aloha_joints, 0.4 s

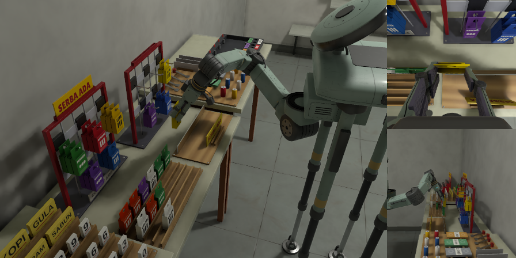R joints 55 106 -59 121 -89 100 -105, 685 44 967, 50 -6 -87, -12 -99 0, 51. Torso joints 528. Base. Camera 368 1159 1729, 18 -79 -59, -97 -23 0
[0.962, 1.849, -1.032, 2.115, -1.560, 1.744, -1.830, 0.42, 0.528, 0.000, 0.000, 0.000]

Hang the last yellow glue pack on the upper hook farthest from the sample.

[1.179, 1.832, -0.972, 2.038, -1.518, 1.712, -2.097, 0.41, 0.527, 0.000, 0.000, 0.000]
